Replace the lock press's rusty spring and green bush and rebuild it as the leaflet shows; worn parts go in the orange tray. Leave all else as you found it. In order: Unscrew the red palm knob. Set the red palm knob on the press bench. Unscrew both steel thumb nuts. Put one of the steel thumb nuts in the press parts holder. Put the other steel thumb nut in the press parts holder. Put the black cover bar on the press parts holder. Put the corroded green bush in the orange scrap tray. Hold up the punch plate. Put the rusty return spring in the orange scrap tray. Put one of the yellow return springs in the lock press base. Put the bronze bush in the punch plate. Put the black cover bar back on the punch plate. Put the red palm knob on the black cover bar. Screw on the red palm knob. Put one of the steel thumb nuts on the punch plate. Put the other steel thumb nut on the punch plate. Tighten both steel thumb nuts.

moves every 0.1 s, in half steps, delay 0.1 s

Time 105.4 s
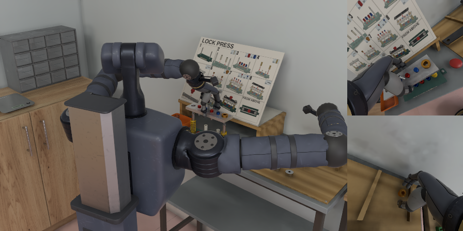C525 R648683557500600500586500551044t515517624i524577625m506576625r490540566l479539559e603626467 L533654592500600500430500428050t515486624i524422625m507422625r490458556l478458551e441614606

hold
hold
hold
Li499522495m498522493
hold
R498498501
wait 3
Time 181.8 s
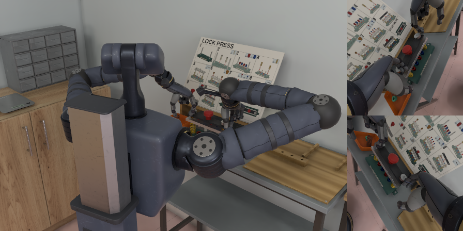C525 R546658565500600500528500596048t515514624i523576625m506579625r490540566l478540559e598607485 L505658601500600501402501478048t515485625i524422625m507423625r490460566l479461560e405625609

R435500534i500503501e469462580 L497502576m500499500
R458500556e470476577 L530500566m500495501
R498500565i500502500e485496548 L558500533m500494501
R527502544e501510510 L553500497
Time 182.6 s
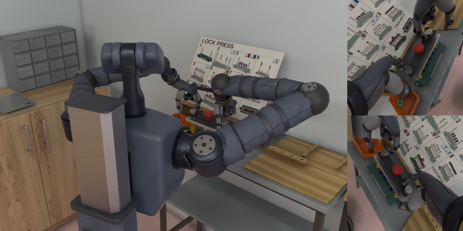C525 R543658575500600500527500596053t515514625i524579625m508586626r490540566l478540559e595602496 L512658609501600501403501477053t515485625i522413625m506421625r490460566l479461560e410626610

R540500465m499491499 L495500445i501510500
R519500459i497493500m500496499 L484500451i500512500
R497498455i497489500m500499500 L464498471i500505500m502513499
R471498465i499488500m500501500 L452498501i500499500m501515499
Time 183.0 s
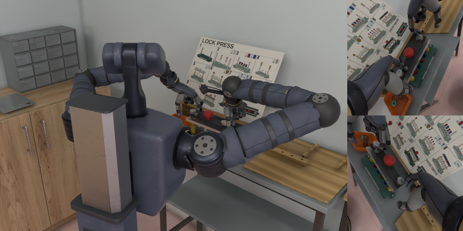C525 R550658569500600500528500596052t515514624i523584626m506578625r490540566l478540559e598606486 L511658599500600501402500478053t515485625i524423625m507412626r490460566l479461560e409625610

R448498478i500493499 L449500533m500512499
R437502504i501500500 L467502558m500505499
R435502534i501503500e467460580 L495502576m499498500
R458500556i501504500e468470576 L530500566m499495501
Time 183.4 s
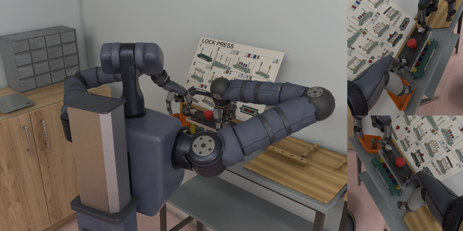C525 R539658567500600500528500596048t515514625i523576625m506579625r490540566l478540559e597603490 L502658608501600501402501478047t515485625i524421625m507426624r490460566l479461560e400627608

R498500565e484492544 L558500533
R529500544i500501500 L555500496
R539500505 L527500471m500499500
R539498478 L503498453e504486499
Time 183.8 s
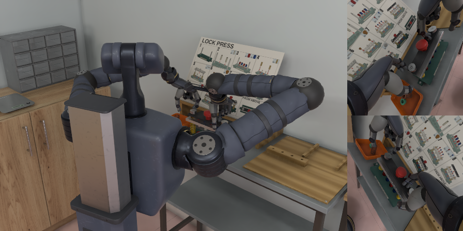C525 R539658577500600499528501596050t515514625i524579625m506579625r490540566l478540559e593600501 L512659613500600500402500478049t515485625i524421625m506421626r490460566l479461560e409627610

R546498472 L498498442
R544500487 L511500453i501505500
R525502514m499492499 L530500481i501510500
R503500526i498495500 L532500501i500509500
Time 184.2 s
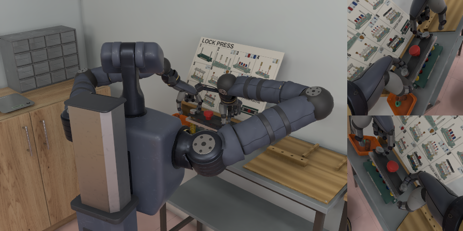C525 R547658575500600500528500596052t515514625i525583625m506580625r490540566l478540559e597604492 L514659605501600501403501477053t515485625i524418625m505417626r490460566l479461560e411625610

R491500526m500499500 L518502518i500502500
R490502517m500501500 L507502517i500499500
Ri500501500
Ri500501500
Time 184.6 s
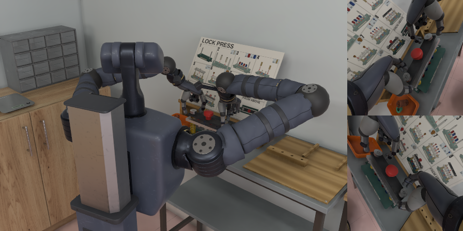C525 R546658580500600500528500596049t515514625i523578625m506579625r490540566l478540559e595604497 L518659608500600500402500478049t515485625i524422625m506420626r490460566l479461560e415625610

hold
hold
Rt500509500i500492500m500492500 Lt500492500i500509500m500509500
Rt500512500i500488500m500488500 Lt500488500i500512500m500512500
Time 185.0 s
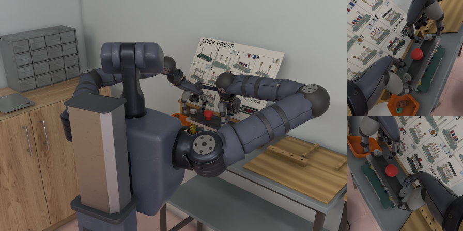C525 R546658580500600500528500596050t515514625i523579625m506579625r490540566l478540559e595604497 L518659608500600500402500478050t515485625i524421625m506421626r490460566l479461560e415625610

Rt500512500i500488500m500488500 L500500500t500488500i500512500m500512500
Rt500511500i500488500m500488500 Lt500489500i500511500m500511500
Rt500501500i500499500m500499500 Lt500496500i500505500m500506500
Rt501506498i500497499m500497499r500501499l501500499 Lt500499500i500501500m500501500
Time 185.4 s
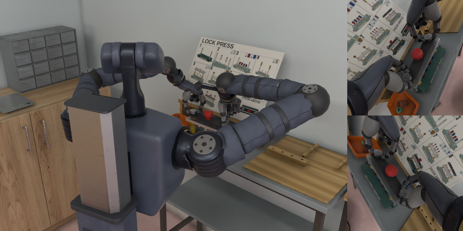C525 R546658580500600500528500596023t515527625i524565626m506565626r490540566l478540559e595604497 L518659608500600500402500478023t515473625i524436626m506435626r490460566l479461560e415625610

Rt501511496i499496498m500496497r500500497l501500497 Lt500495498i499502499m500501498r500500499l500500499
Rt501512497i499494499m500494498 Lt500489497i499504499m500503498r500500497l500500497
Rt501511497i499494498r500500497 Lt501487496i499506498m500505497l501500497
Rr500500497l500500498 Lm500505498r500500497
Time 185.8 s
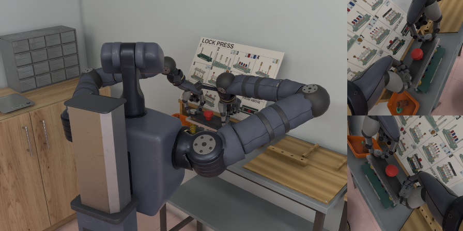C525 R546659579500600500528500596021t515528624i523565625m506565625r490540563l479540557e595604497 L518659608500600500402500478022t515472624i524436626m506436625r490460564l479461558e415625610

R500500500500512500500m500494498l500500498 L500500500500512500500t501487497i499507498m500506498r500500497l501499498
R500500500500536500500r500500497l500500498 L500500500500536500500l501500498
R498498501500552500500r500500497l500501498 L500498500500552500500r500500497l500500498
R500498500500558500500e465466545 L500500500500558500500r500500497l500500498
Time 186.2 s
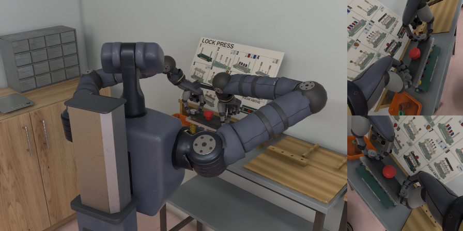C525 R546659580500600500544500590021t514529624i524564625m507565625r490540560l479540554e594602499 L518659608500600500400500495020t517472624i524436625m506437625r490460561l479460555e415627610

R500498500500546500500i499495499r500501498l500501498 L501500498500546500500t497488497i499508498l500500498
R500498500499522498500 L499500498500522500500t495487496m500504499r500499497l500499498
Rt506511497r500501498l500501498 L499500498500506500500
hold
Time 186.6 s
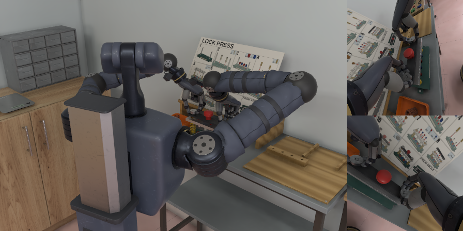C525 R546659580500600500566500575020t512528624i524564625m507564625r490541558l478541552e589597506 L518659608500600500402500521020t519471624i524436626m506438625r490460558l479460553e418630611

Lt494488497r499499499l500499499
Rt503506499i500498499m500497499 Lt497494498i499504499m500502499r500499500
R500500500501502502500t499500500i500499500m500500501r500500501l500499501 L501500498500502500500t501500500i500501500m500501500r500500501l500500501
Rt499498500i500502500m500502500 Lt500501500i500498500m500498500r500501501l500501501
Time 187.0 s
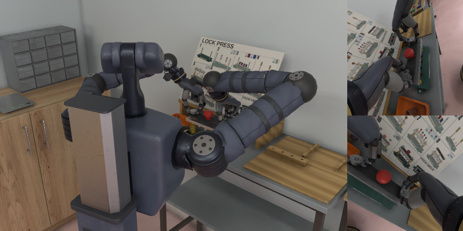C525 R546659580500600500566500575021t513528624i524564625m507565625r491541556l478542551e589597506 L518659608500600500402500521021t519472624i524435626m506437625r490459557l478459552e418630611

R499500498500500500500t500497500i500503500m500503500 L499500498t500502500i500497500m500497500r500501500
R499494498t500497500i500504500m500504499 L499494498t499503500i500495500m500496500
R499484498t501493500i500508500m500508500r500500502l500500502 L500484500t498507500i500491500m500491500r500500502l501500501
R500470500t502485500i500516500m500516500r500499504l501498503 L498470501500498500500t497515500i500485500m500483500l501502503
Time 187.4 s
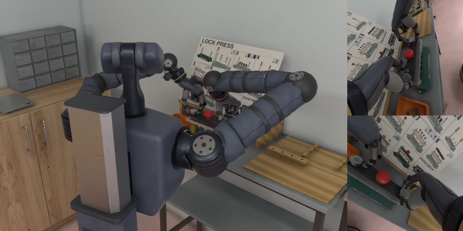C525 R546658580500600500566500575028t512525624i524567625m507568625r491541557l478541552e589597506 L518658607500600500402500522028t519475625i524432626m506434625r490460558l478460553e418630611

R501460498t503478501i500523501m500522501l501499505 L498460501500494500500t497521500i500479500m500477500r500499505
R504454493t502473500i500527500m500526500 L493454504500490500500t498525500i500476500m501475500r500500504l500501504e495470497
R508450485t501480500i499517500m499519500r499501504l500500503 L485450506500486500500t498520500i500482500m501480500r500501503e486466496
R514452475i500510500 L474452512500484500500i500489499r500501503l500499503
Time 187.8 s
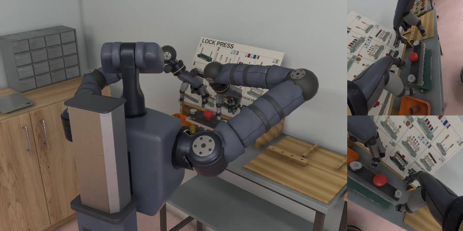C525 R547649578500600500566500575081t514499625i524595626m507595626r491540561l479539557e589594503 L517649608500600500401500516078t516500625i524406626m506407625r490460563l479462557e418626610

R517456464500502500500r500501503l500500502 L465456516500484500500m500495500l500500502
R522460454m500501500r500500502 L454460522500480500500
R528466446t501500500 L443464525501478502500r500499501
R533470434 L432468532501476502500
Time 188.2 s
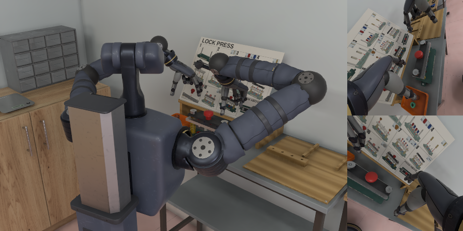C525 R551640570500600501567500575094t514492624i524601626m506601625r490541565l478539559e591593494 L508640612500600500400500502093t515507625i524399625m506399625r490460565l478461559e412621609

R539470426e520518419 L425470536500474500500
R539474426500502500500e516520418 L425474534500474500500
R535478434 L430476531500476500500
R529480444 L443480527500480500500
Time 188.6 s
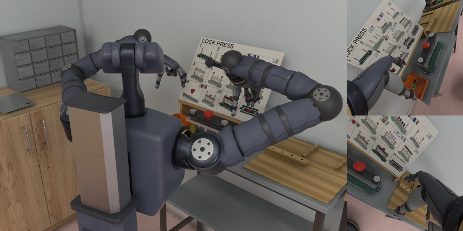C525 R559634555500600501567499574094t515492624i524601626m506601625r490541566l478539559e595597477 L492634620500600500401500483093t515507624i524399625m506399625r490460566l478461559e399619606

R525484455 L455484524501484502500
R518488468498502499500 L466488518501488502500
R512492478 L476492511500492500500e483490490
R506494486 L485496506e490494495
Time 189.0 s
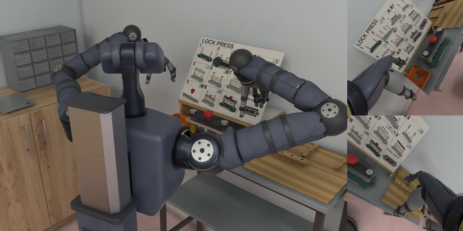C525 R564630546500600500568500574094t515492624i524601626m506601625r490541566l478539559e597603467 L483631624500600501404500472093t515507624i524399625m506399625r490460566l478461559e391619604

Le498498499
hold
hold
hold
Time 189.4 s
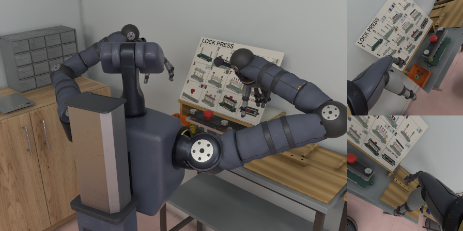C525 R565630544500600500568500573094t515492624i524601626m506601625r490541566l478539559e597603465 L482630625500600500404500471093t515507624i524399625m506399625r490460566l478461559e389618603

R500500500
hold
hold
hold
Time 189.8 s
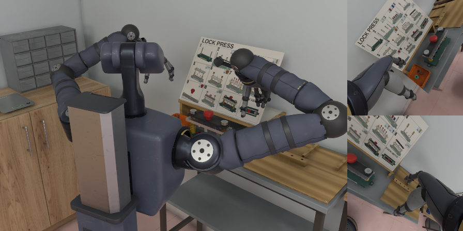C525 R565630544500600500568500573094t515492624i524601626m506601625r490541566l478539559e597603465 L482630625500600501404500471093t515507624i524399625m506399625r490460566l478461559e390618603

hold
hold
hold
hold
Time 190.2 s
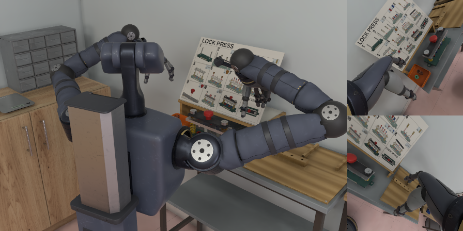C525 R565630544500600500568500573094t515492624i524601626m506601625r490541566l478539559e597603465 L482630625500600501404500471093t515507624i524399625m506399625r490460566l478461559e390618603

done
